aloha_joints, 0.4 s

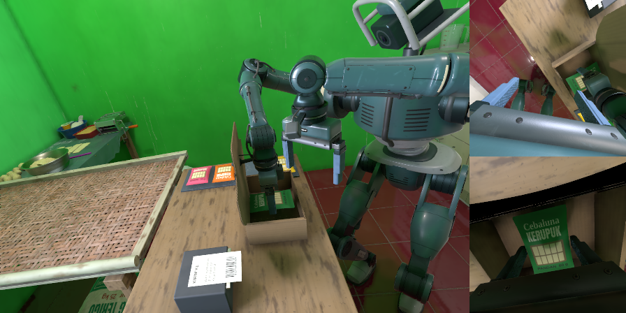R joints -58 147 48 98 115 -66 94, 476 -187 53, -1 0 -100, -70 -72 1, 86. L joints 116 2 -96 64 -64 97 -118, 487 -32 219, 0 0 -100, 0 -100 0, 110. Torso joints 253. Base. Camera 891 239 531, -53 -71 -46, -73 66 -18
[2.027, 0.037, -1.684, 1.111, -1.121, 1.690, -2.065, 1.00, -1.020, 2.560, 0.846, 1.716, 2.006, -1.155, 1.644, 0.78, 0.253, 0.000, 0.000, 0.000]

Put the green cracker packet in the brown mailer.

[2.027, 0.037, -1.684, 1.112, -1.121, 1.690, -2.065, 1.00, -1.099, 2.560, 0.849, 1.714, 1.939, -1.108, 1.672, 0.90, 0.253, 0.000, 0.000, 0.000]
